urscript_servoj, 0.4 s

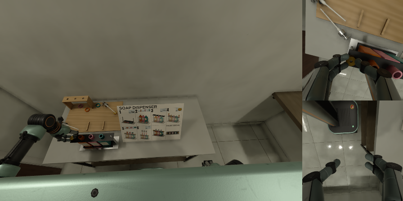R joints -58 31 134 17 -72 22, 128 -302 958, 0 0 -100, 100 0 0, 59, tips 0 -39 145, 12 38 146, -12 38 146. L joints -13 48 97 47 -82 109, 360 469 967, 0 0 -100, 23 -97 0, 13, tips 0 14 143, 12 -16 146, -12 -17 146. Torso joints 935. Base. Camera 121 -2 1685, 56 -3 -83, -5 -100 0
servoj([-1.0126, 0.5473, 2.3338, 0.2893, -1.2643, 0.3875]) # right
rq_move(135) # right
set_thumb([0.000, -0.039, 0.145]) # right
set_index([0.012, 0.038, 0.146]) # right
set_middle([-0.012, 0.038, 0.146]) # right
servoj([-0.2274, 0.8324, 1.6909, 0.8156, -1.4267, 1.8956]) # left
rq_move(228) # left
set_thumb([0.000, 0.014, 0.143]) # left
set_index([0.012, -0.016, 0.146]) # left
set_middle([-0.012, -0.017, 0.146]) # left
set_torso([0.935])
set_base([0.000, 0.000, 0.0000])

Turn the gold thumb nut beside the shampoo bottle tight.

servoj([-1.0118, 0.5482, 2.3333, 0.2903, -1.2644, 0.3877]) # right
rq_move(133) # right
set_index([0.012, 0.039, 0.147]) # right
set_middle([-0.012, 0.039, 0.147]) # right
servoj([-0.2366, 0.8397, 1.6972, 0.8218, -1.4216, 1.0927]) # left
rq_move(254) # left
set_thumb([0.000, -0.004, 0.134]) # left
set_index([0.012, 0.000, 0.139]) # left
set_middle([-0.012, 0.002, 0.138]) # left
